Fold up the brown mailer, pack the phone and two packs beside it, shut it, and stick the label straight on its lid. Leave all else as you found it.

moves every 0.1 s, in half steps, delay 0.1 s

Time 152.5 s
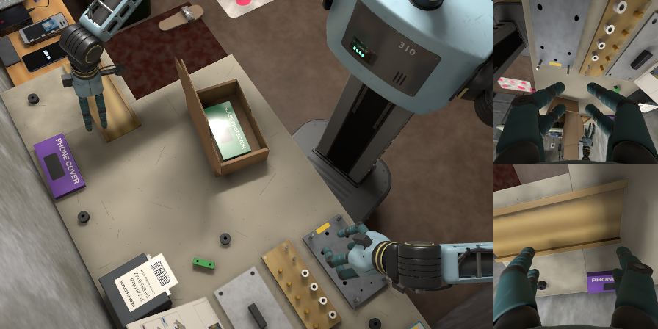C568 R414762395483598493539500408112t519434631i519566631m481566631r481434631e476685451 L560735301465588531433499426030t519523631i519477631m481477631r481523631e653695297

B538491543
B529493533
B515496517
hold
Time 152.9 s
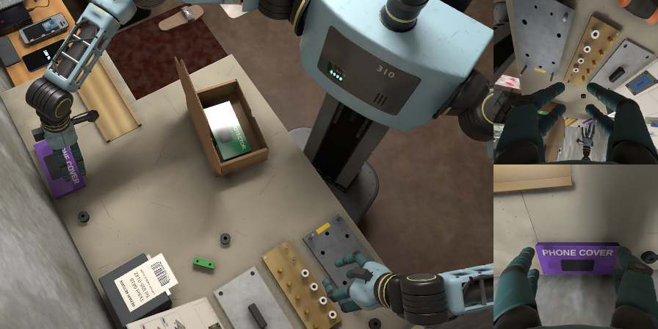C568 R404764364485599492549501413112t519434631i519566631m481566631r481434631e460685428 L559736286462588528442501419030t519523631i519477631m481477631r481523631e654695295

hold
hold
hold
hold
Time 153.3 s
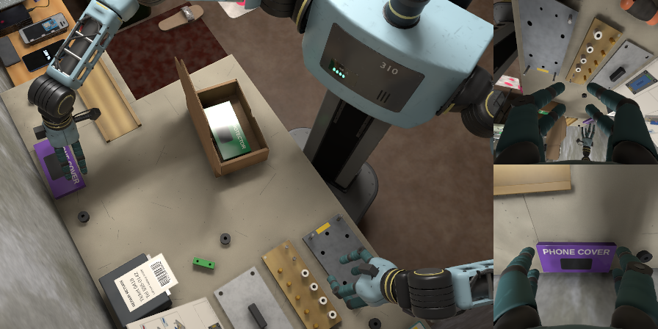C568 R405762366484598492549500413112t519434631i519566631m481566631r481434631e460685427 L561735288462588527442500419030t519523631i519477631m481477631r481523631e655695295

hold
hold
hold
Rt500499499i500501499m500501499r500499499
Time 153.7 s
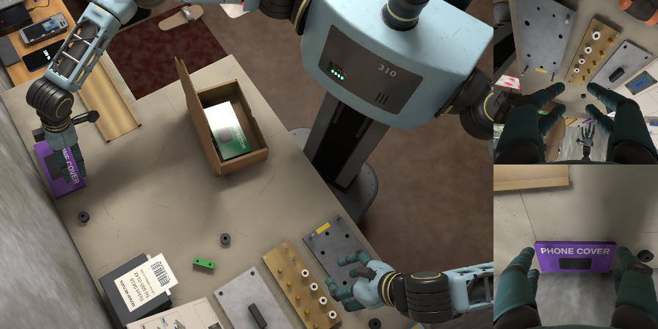C568 R405763365485598492549500413112t519434631i519566631m481566631r481434631e460685426 L561736288462588527442500419030t519523631i519477631m481477631r481523631e655695295

Rt500492496i500508496m500508496r500492496
Rt500482490i500518490m500519490r500482490
Rt500476485i500524485m500524485r500476485
Rt500480486i500521485m500521485r500479485
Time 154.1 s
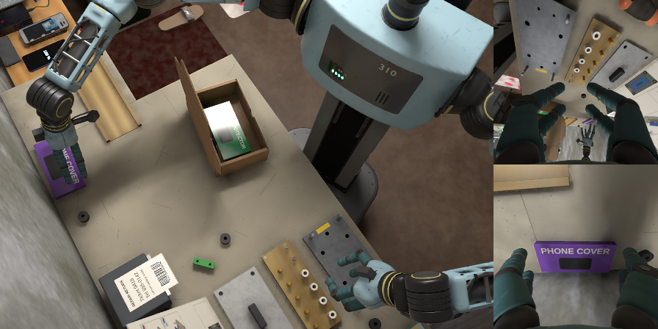C568 R405763365485598492549500413112t519421625i519577626m481578625r481423625e459685426 L560736287462588527442500419030t519523631i519477631m481477631r481523631e655695295

hold
hold
hold
hold
R484530491500502500500
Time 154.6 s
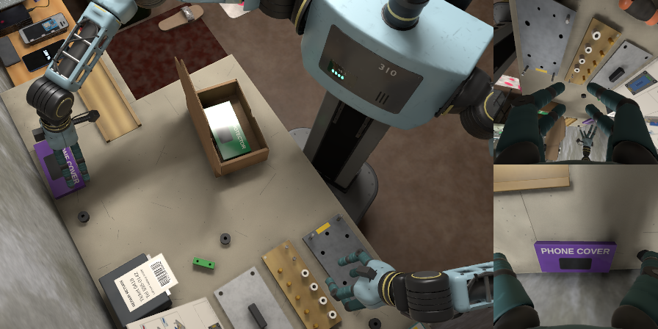C568 R405763365485598492549500413112t519405613i519592614m481593614r481407614e459685426 L561736288462588527442500419030t519523631i519477631m481477631r481523631e655695295

R468558484
R465570482
R475562486500502500500
R490548493
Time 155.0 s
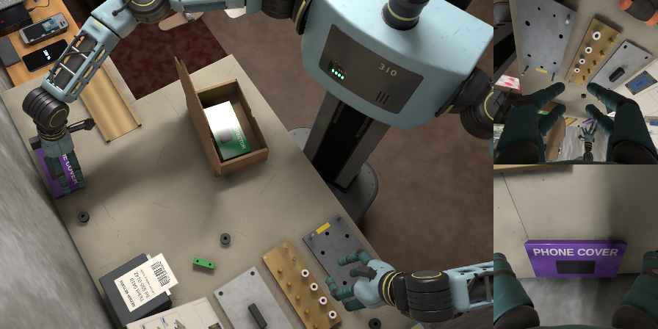C568 R401771363485599492548500412112t519405613i519592614m481593614r481407614e460689419 L561736287462588527442500419030t519523631i519477631m481477631r481523631e655695295

R499536499499502501500
R501524501
hold
hold
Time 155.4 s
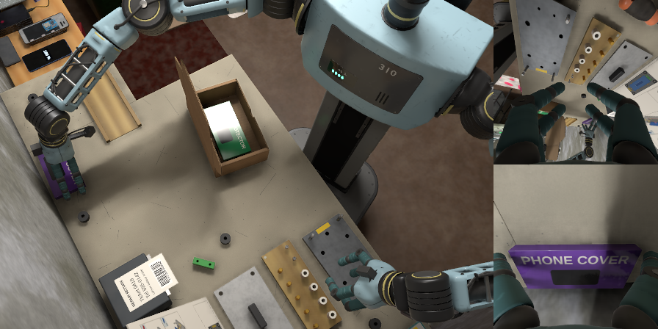C568 R400777362485599492547500412112t519405613i519592614m481593614r481407614e461693415 L561735288462588527442500419030t519523631i519477631m481477631r481523631e655695295

hold
R503498503
Rt500513509i500487509m500487509r500513509
Rt500514509
Rt500509505i500492506m500487508r500513508
